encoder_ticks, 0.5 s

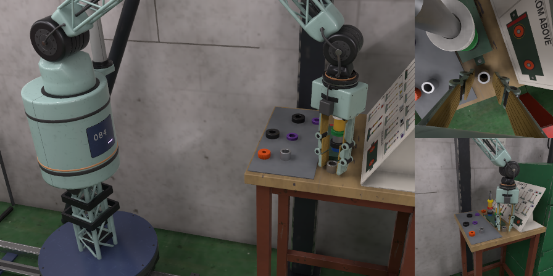R joints -6 52 83 0 45 -67, 927 86 892, 0 0 -100, 95 -30 0, 48. Torso joints 144. Base. Camera 1267 -1086 1653, -47 73 -49, 86 51 -5
1985,2642,2996,2047,2557,1284,48,144,0,0,2048

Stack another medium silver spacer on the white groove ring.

1985,2642,2996,2047,2557,1284,25,144,0,0,2048
